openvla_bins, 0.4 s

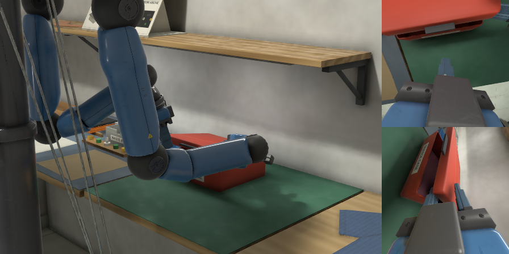R 104 80 1757, -29 10 95, 8 -99 13, 44. L -71 52 1750, 29 89 36, 40 23 -89, 0. Base. Camera 1425, 0 -97 -26

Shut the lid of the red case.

144 134 111 129 129 126 120 128 128 128 128 128 128 1 128 128 128
